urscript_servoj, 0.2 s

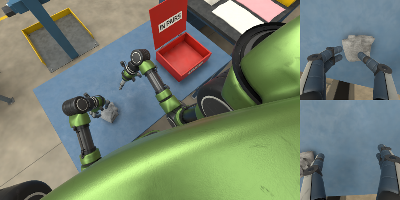R joints -6 3 107 42 -100 92, 497 -105 102, 18 4 -98, 20 -98 0, 126, tips 0 -75 146, 12 74 147, -12 74 146. L joints -12 -12 123 28 -89 124, 401 118 102, 4 10 -99, 32 -94 -8, 37, tips 0 28 145, 12 -26 146, -12 -26 146. Torso joints 673. Base. Camera 81 -26 852, 31 -16 -94, -47 -88 0
servoj([-0.0990, 0.0485, 1.8659, 0.7253, -1.7526, 1.5992]) # right
rq_move(0) # right
set_thumb([0.000, -0.075, 0.146]) # right
set_index([0.012, 0.074, 0.147]) # right
set_middle([-0.012, 0.074, 0.146]) # right
servoj([-0.2011, -0.2024, 2.1497, 0.4905, -1.5562, 2.1652]) # left
rq_move(181) # left
set_thumb([0.000, 0.028, 0.145]) # left
set_index([0.012, -0.026, 0.146]) # left
set_middle([-0.012, -0.026, 0.146]) # left
set_torso([0.673])
set_base([0.000, 0.000, 0.0000])

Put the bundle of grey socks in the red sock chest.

servoj([-0.2612, 0.0410, 1.8852, 0.6959, -1.7155, 1.7697]) # right
rq_move(1) # right
set_thumb([0.000, -0.074, 0.146]) # right
set_middle([-0.012, 0.074, 0.147]) # right
servoj([0.0778, -0.3148, 2.2309, 0.5995, -1.6140, 1.8958]) # left
rq_move(182) # left
set_index([0.012, -0.027, 0.146]) # left
set_base([0.000, 0.000, -0.0001])
